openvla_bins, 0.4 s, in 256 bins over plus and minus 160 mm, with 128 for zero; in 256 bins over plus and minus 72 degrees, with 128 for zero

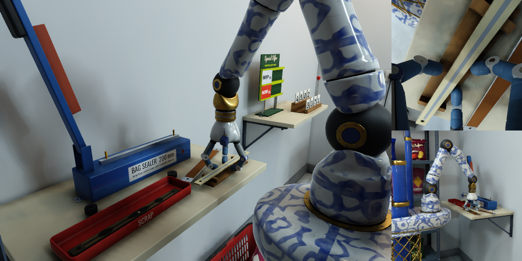R 86 113 779, 1 96 28, -79 -16 59, 43, tips 0 -30 133, 26 15 133, -25 14 133. Base. Camera 1194, -1 -96 -29

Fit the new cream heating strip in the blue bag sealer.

128 128 128 128 128 128 55 128 133 128 123 126 128 132 126 128 128 128 128
